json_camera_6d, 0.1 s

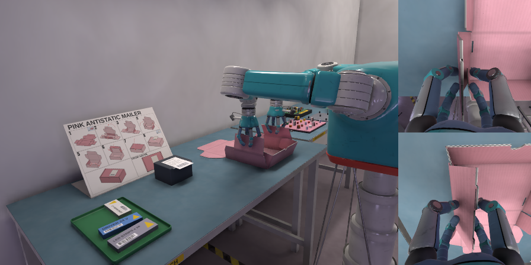R 381 -9 1328, 4 96 26, -100 4 1, 30, tips 0 -22 123, 22 0 123, 0 22 123, -23 0 124. L 220 46 1171, 6 96 26, -2 -26 97, 31, tips 0 22 123, 23 0 123, 0 -22 124, -21 0 123. Base. Camera 1282, -5 -96 -27
{"right": {"position": [0.381, -0.009, 1.328], "rotation": [0.003, 0.263, -0.965, -0.999, 0.044, 0.009], "gripper": 0.030, "thumb": [0.000, -0.022, 0.123], "index": [0.022, 0.000, 0.123], "middle": [0.000, 0.022, 0.123], "ring": [-0.023, 0.000, 0.124]}, "left": {"position": [0.220, 0.046, 1.171], "rotation": [-0.998, 0.065, -0.007, -0.023, -0.261, 0.965], "gripper": 0.031, "thumb": [0.000, 0.022, 0.123], "index": [0.023, 0.000, 0.123], "middle": [0.000, -0.022, 0.124], "ring": [-0.021, 0.000, 0.123]}, "base": [0.000, 0.000, 0.000]}

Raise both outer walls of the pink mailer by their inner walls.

{"right": {"position": [0.354, 0.004, 1.301], "rotation": [0.000, 0.265, -0.964, -0.999, 0.043, 0.012], "gripper": 0.029, "thumb": [0.000, -0.020, 0.123], "index": [0.022, 0.000, 0.123], "middle": [0.000, 0.021, 0.123], "ring": [-0.021, 0.000, 0.123]}, "left": {"position": [0.249, 0.040, 1.200], "rotation": [-0.998, 0.063, -0.007, -0.023, -0.257, 0.966], "gripper": 0.029, "thumb": [0.000, 0.021, 0.123], "index": [0.021, 0.000, 0.123], "middle": [0.000, -0.021, 0.123], "ring": [-0.021, 0.000, 0.123]}, "base": [0.000, 0.000, 0.000]}
